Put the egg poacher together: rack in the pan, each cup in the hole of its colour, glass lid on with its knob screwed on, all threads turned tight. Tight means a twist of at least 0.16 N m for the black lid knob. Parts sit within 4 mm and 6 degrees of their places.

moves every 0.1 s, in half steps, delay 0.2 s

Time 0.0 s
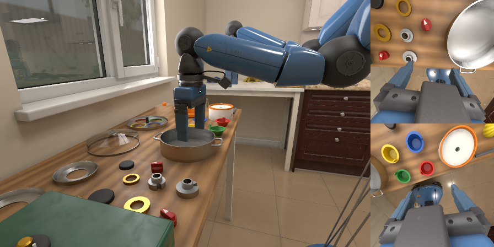C517 R554532489500600500548500588094e622498457 L504550385500600500548500588094e577504356

hold
R500494500 L500494500
R500480500e500482500 L500480500e500482500
R500466500e500464500 L500466500e500464500
R501460498e501458498 L501462498e501458498
R503470500e501468498 L503470500e501468498
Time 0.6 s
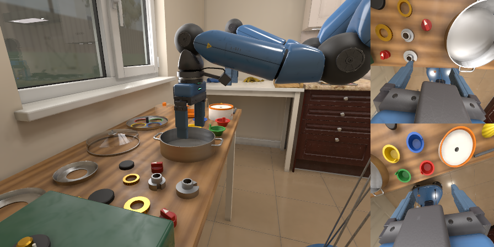C517 R554528490500600500548500588094e622494457 L503546385500600500548500588094e577500356

R501484498e500482500 L503484500e500482500
R500496500
hold
hold
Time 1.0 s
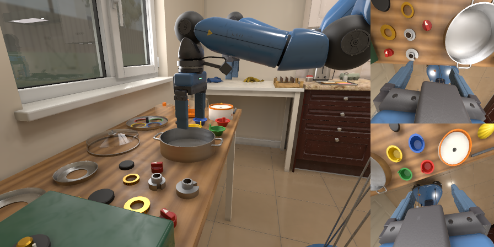C517 R554523489500600500548500588094e622490457 L504542385500600500548500588094e577495356

hold
hold
B501500501
B503500502
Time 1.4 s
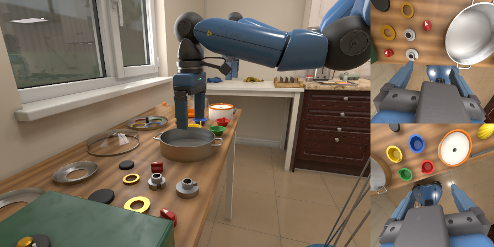C517 R554524489500600500548500588094e622490457 L504542385500600500548500588094e577496356

B506500503
L497500500 B510499505
B513499507
B515499508
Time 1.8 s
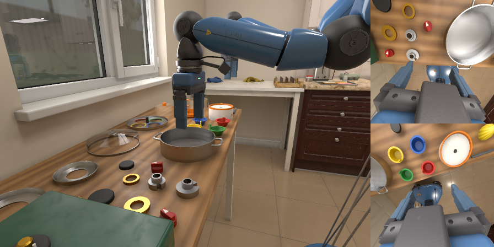C517 R551523489500600500547500588094e620490457 L502542384500600500547500588094e575496356

B517499509
B520499510
B522499512
B524499513
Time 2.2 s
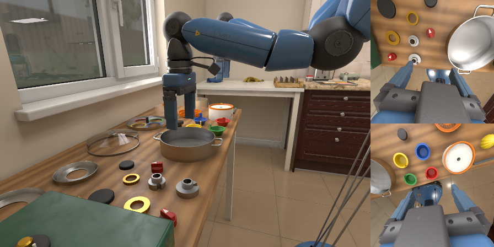C517 R541523490500600500544500590094e611490460 L495542384500600500544500590094e569496358

B526499514
B528498514
B529498515
B531498517
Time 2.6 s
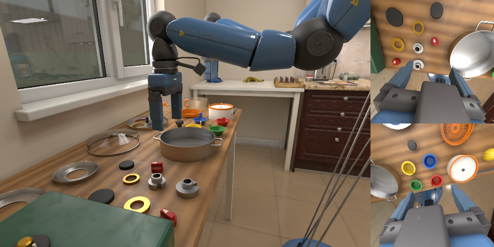C517 R527523491500600500541500591094e598490464 L485542383500600500541500591094e560496359

B532499518
B533499517
B533499517
B534498518
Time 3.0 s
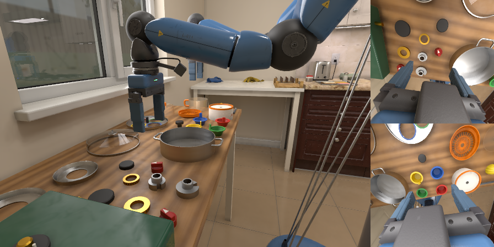C517 R509523491500600500536500593094e581490467 L473542381500600500536500593094e549496361

B534498518
B534498518
B533499518
B532499518
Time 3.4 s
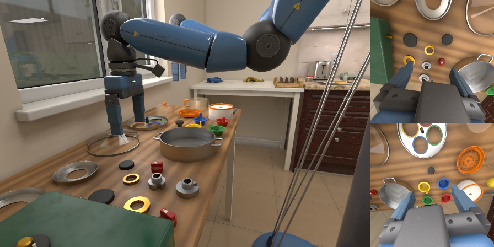C517 R490524490500600500531500595094e563490470 L460542378500600500531500595094e537496363

B532498517
B531498516
B529499515
B528499515
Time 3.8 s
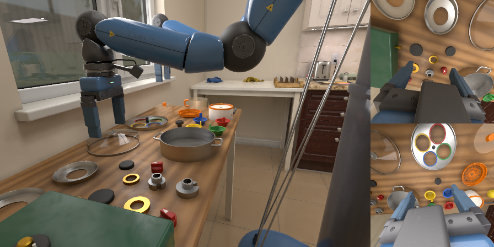C517 R472523487500600500525500597094e546490472 L448542374500600500525500597094e526496363

B526498514
B524498513
B522499512
B520499511
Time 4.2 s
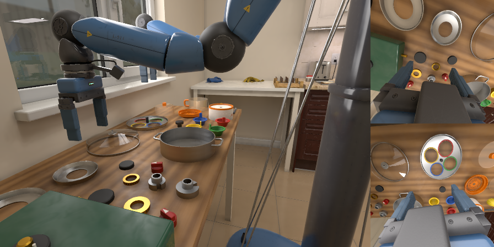C517 R457524485500600500521500598094e532490473 L438542371500600500521500598094e517496363

B517499509
B514499507
B512500506
B509500505
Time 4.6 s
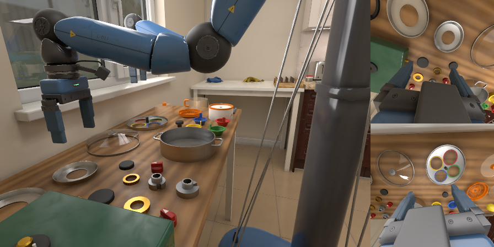C517 R448524483500600500519500598094e525490473 L432542369500600500519500598094e512495363

B506499504
B503499502
hold
hold
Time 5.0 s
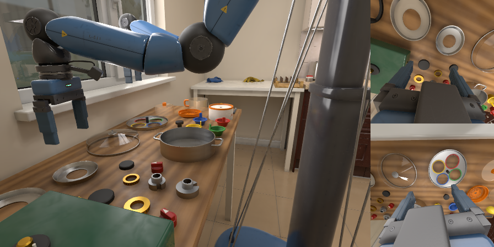C517 R444524482500600500517500598094e519490473 L429542367500600500517500598094e508495363

hold
hold
hold
hold
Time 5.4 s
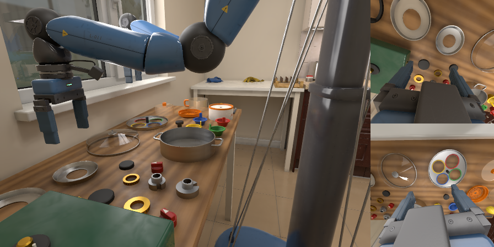C517 R444523482500600500517500598094e519490473 L430542367500600500517500598094e508496363

hold
hold
hold
R504512508500500500460
R507532520500500500460
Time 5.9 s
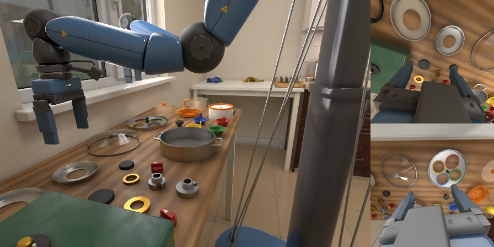C517 R444524482500600500517500598094e519490473 L429542367500600500517500598094e508496363

R514560538500500500460
R518584553
R521598563500500500460
R523602564500500500461
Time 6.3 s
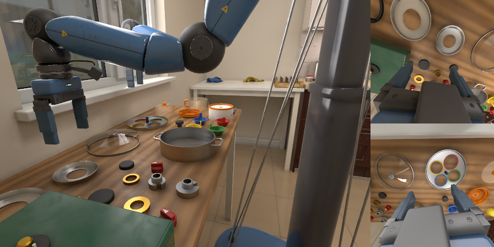C517 R446533488500600500517500598078e524493476 L429542367500600500517500598094e508496363

R521600553
R516594539
R509574522
R502548507
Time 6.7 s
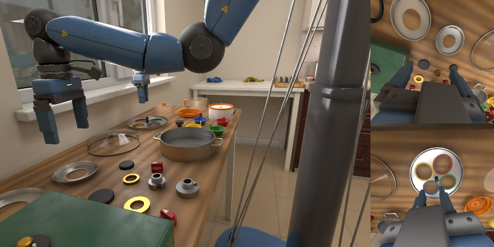C517 R450555501501600499517501598032e527494480 L429542368500600500517500598094e508496363

R499522502
hold
hold
hold
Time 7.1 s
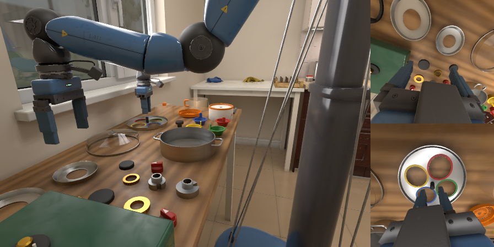C517 R451565503500600500517500598032e527494480 L429542367500600500517500598094e508496363

hold
hold
R500512500
R500526500
R500540500
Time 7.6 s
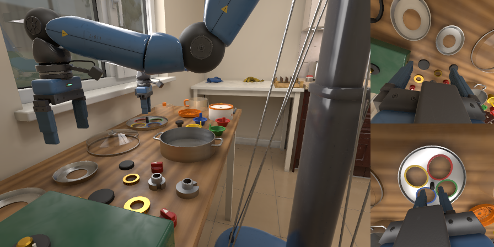C517 R451566503500600500517500598032e526494480 L429542367500600500517500598094e508496363

R500546500
R500540500
R500530500502500501468
R500516500
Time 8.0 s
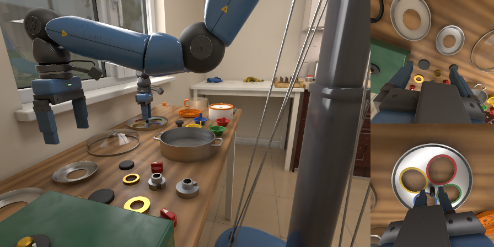C517 R451575503501600500517500598032e524492481 L429542367500600500517500598094e508496363

hold
hold
hold
hold
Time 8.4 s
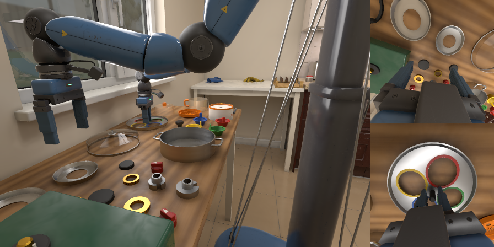C517 R451577503500600501517500598013e523492481 L429542367500600500517500598094e508496363

R502496501
R502482501
R500462500
R501436498
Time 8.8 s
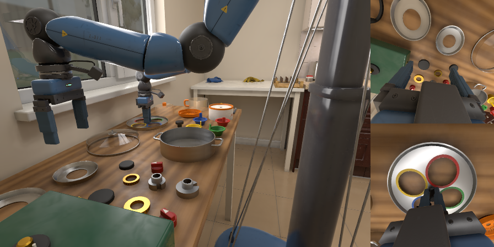C517 R451577503500600500517500598013e524492481 L429542367500600500517500598094e508496363

R505416494
R519416471500504500500
R536434444500506500500
R553466417500510500500
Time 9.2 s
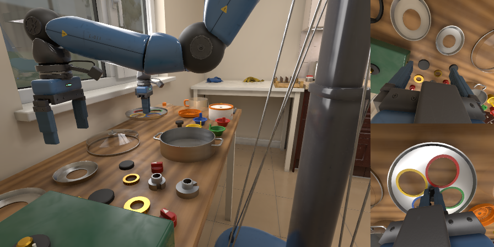C517 R452560500500600501519500598013e530496479 L429542367500600500517500598094e508495363

R563490400498512499500
R568504394498512499500
R568506394498512499500
R568506394498512499500
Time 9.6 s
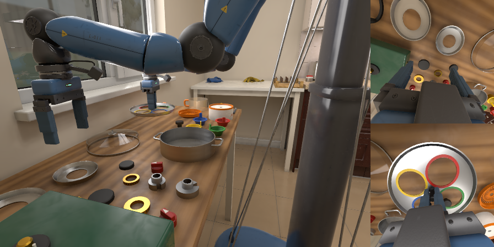C517 R465556481500600501527500596013e544504470 L429542367500600500517500598094e508495363

R568506394500514500500
R568506394500514500500
R569506392498512499500
R567506393497512500500
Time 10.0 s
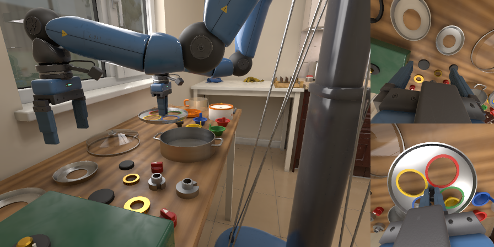C517 R478557460500600501535499594013e556507466 L429542367500600500517500598094e508495363

R565506394497512500500
R565504399498512499500
R560504408498512499500
R544504430500508500500
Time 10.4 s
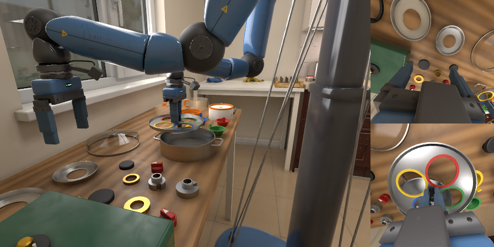C517 R493558438499600500544500590013e567508464 L429542367500600500517500598094e508495363

R528502456500504500500
R514500478498502499500
hold
hold
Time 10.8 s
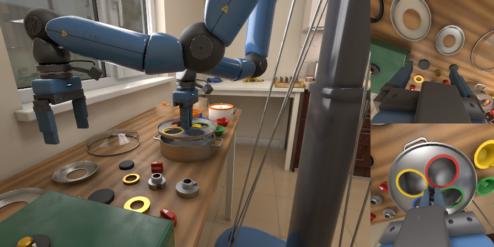C517 R501559424500600501548500587013e570509464 L429542367500600500517500598094e508496363

hold
R498512499
R498526499
R500528500
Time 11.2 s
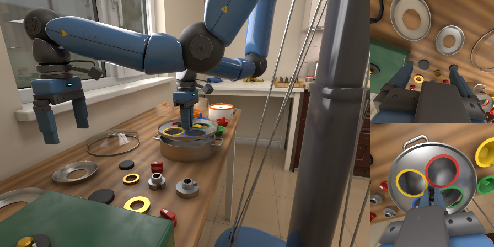C517 R501560424500600500549500587013e570509464 L429542367500600500517500598094e508496363

R500524500
R500514500
hold
hold
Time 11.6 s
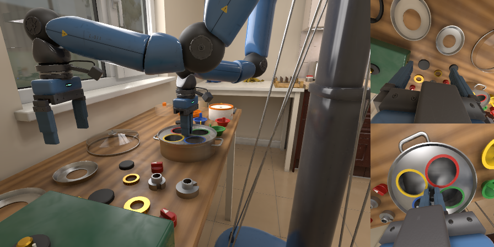C517 R501565424500600500549500587013e570509464 L429542367500600500517500598094e508495363

R502504501500500500519
hold
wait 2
R500500500
hold
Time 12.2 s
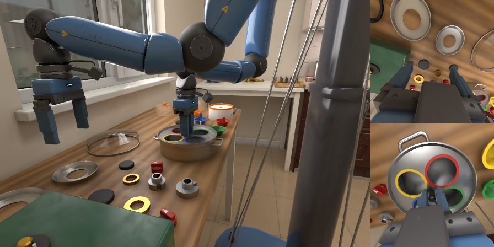C517 R501566424500600500549500587032e570509464 L429542367500600500517500598094e508496363

R501490498
R501474498
R503454502500500500485
R507436508500502500500
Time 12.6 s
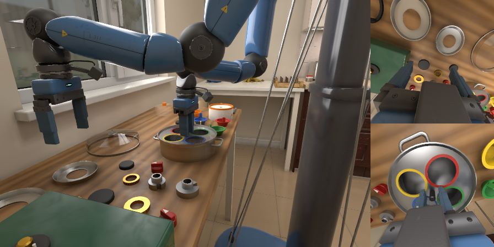C517 R501563424500600500549500587032e570509464 L429542367500600500517500598094e508496363

R523444529500518500500
R547474562500544500500
R565500587500560500500
R574510599500566500500
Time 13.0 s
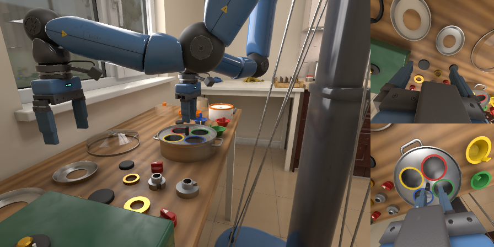C517 R506553431500600500562500579017e576509467 L429542367500600500517500598094e508496363

R575514597500568500500
R571520592501568498500
R555526570503552500500
R530530540502526501500
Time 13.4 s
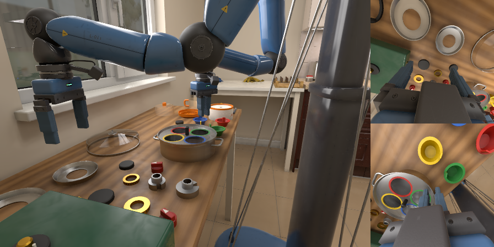C517 R522556452500600499592500538017e599505473 L430542368500600500517500598094e508495363

R513524517
R504512505
R499504502
hold
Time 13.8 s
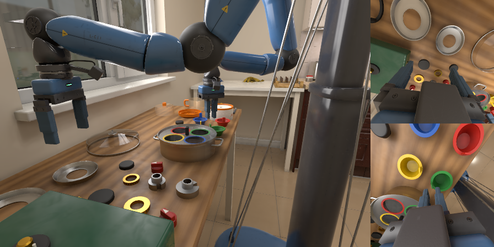C517 R526561457499600500596501528017e605503472 L429542367500600500517500598094e508495363

hold
R502510501
R502520501501502498500
R500532500501504498500
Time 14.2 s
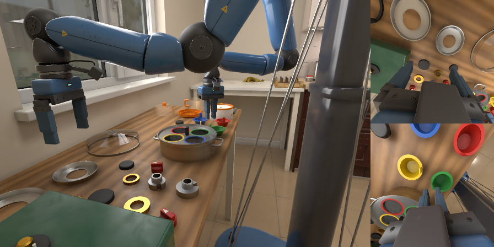C517 R526562458499600500596501528017e605503472 L429542367500600500517500598094e508496363

R499540502500504500500
R499536502
R500526500500502500483
R500514500
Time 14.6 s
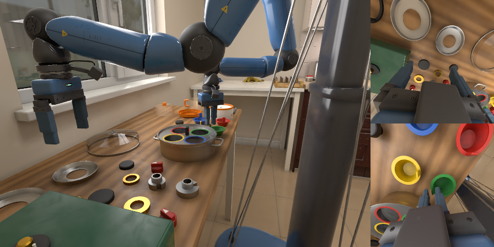C517 R526569458500600500597500525017e604503472 L429542367500600500517500598094e508496363

hold
hold
hold
hold
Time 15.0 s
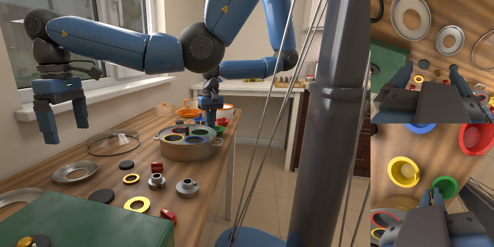C517 R526571458500600500597500525003e604504472 L429542367500600500517500598094e508496363

R500496500
R500482500
R501462498
R503434500
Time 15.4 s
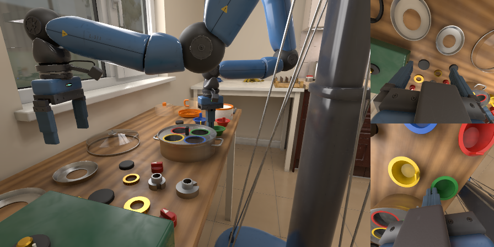C517 R526569458500600500597500525002e604503472 L429542367500600500517500598094e508496363

R501414498500498500500
R497418490500488500500
R494432481500472500500
R494456478500442500500
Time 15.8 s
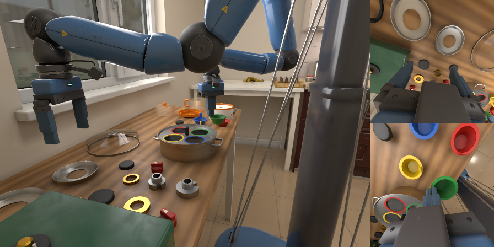C517 R526553457499600500596501528002e604503472 L429542367500600500517500598094e508495363

R494480481500414497500
R495492484500402497500
R496496482500400500500
R495496479500400500500
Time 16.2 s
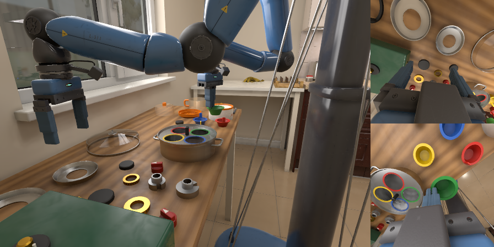C517 R525547453500600500565500576002e600505473 L429542367500600500517500598094e508496363

R494498478500400500500
R494500478500400500500
R495502476500398500500
R493502475500400500500
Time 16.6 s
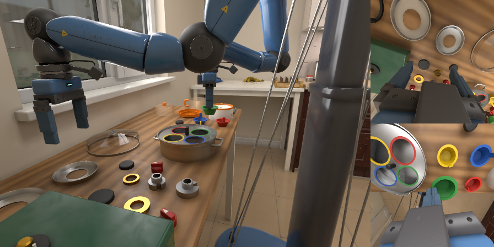C517 R523547448500600500494500600002e597506474 L429542367500600500517500598094e508496363

R493500475500400500500
R493500475500398500500
R493502475500398500500
R493502475500400500500
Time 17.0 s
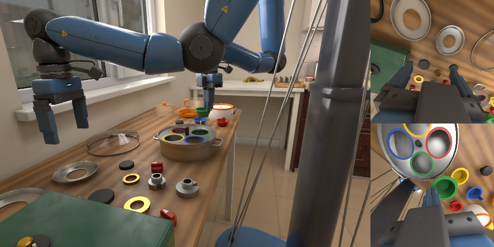C517 R522547443500600500426500568002e593506475 L429542367500600500517500598094e508496363

R493502475500400500500
R493502475500400500500
R495502476500404500500
R497500480500420500500
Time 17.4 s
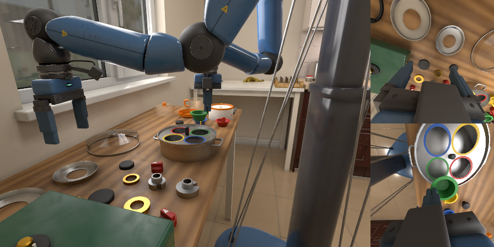C517 R520548437500600500400500498002e589507474 L429542367500600500517500598094e508496363

R498500486500442500500
R498500493500470500500
R498500499500490500500
hold
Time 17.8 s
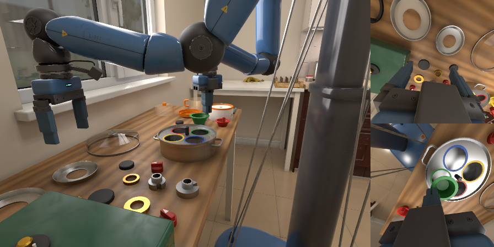C517 R520548434500600500411500455002e587508474 L429542367500600500517500598094e508496363

hold
R501516498
R501534498
R503552500
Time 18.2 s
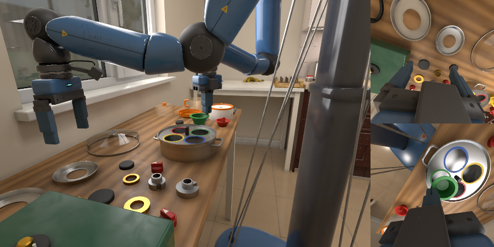C517 R519550434500600500411500454002e587508474 L429542367500600500517500598094e508496363

R503562500
R503552500
R500534500
R500516500
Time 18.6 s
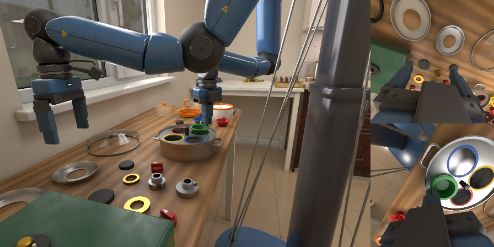C517 R520561434500600500411500454002e588507475 L429542367500600500517500598094e508496363

hold
hold
R502500501500500500514
hold
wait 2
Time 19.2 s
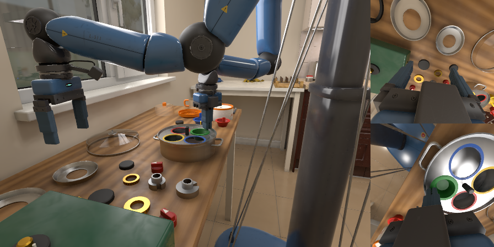C517 R520563434500600500411500455002e589507475 L429542367500600500517500598094e508496363

hold
hold
R500498500
R498486499
R500472500
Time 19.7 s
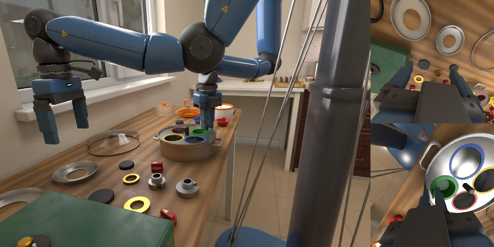C517 R520564434500600500411500455016e589507475 L429542367500600500517500598094e508496363

R500454507
R499448519500504500500
R495466551500520500500
R493490584501534498500
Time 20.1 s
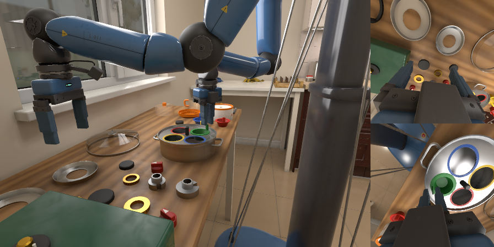C517 R520556435499600500411499455016e589507475 L429542367500600500517500598094e508496363

R491504600501540498500
R492512606500542500500
R491518600502542501500
R493524584502536501500
